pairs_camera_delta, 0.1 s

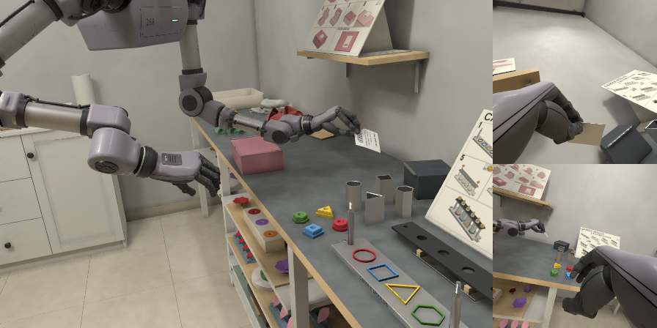R -101 50 929, 37 64 68, 91 -40 -13, 36, tips 15 21 125, 23 72 125, 5 72 125, -13 73 122, -34 73 109. L 332 -100 1256, 84 51 -18, -38 79 48, 0, tips 15 -40 124, 21 -49 125, 5 -50 125, -11 -46 121, -28 -48 109. Base. Camera 1318, -8 -94 -33

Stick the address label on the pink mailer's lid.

R: position x=-1 y=+0 z=+0 grip=-1 thumb thumb_x=+0 thumb_y=+1 thumb_z=+0 index index_x=+0 index_y=+0 index_z=+0 middle middle_x=+0 middle_y=+0 middle_z=-1 ring ring_x=+0 ring_y=+0 ring_z=+0 little little_x=+0 little_y=+0 little_z=+0 | L: position x=-1 y=+1 z=-1 rotation rx=+0.0 ry=-0.1 rz=-0.1 thumb thumb_x=+2 thumb_y=-9 thumb_z=-3 index index_x=-1 index_y=+6 index_z=-2 middle middle_x=+0 middle_y=+2 middle_z=-1 ring ring_x=+0 ring_y=+0 ring_z=+0 little little_x=+0 little_y=+0 little_z=+0 | base forward=-19 left=-32 turn_left=+6.4
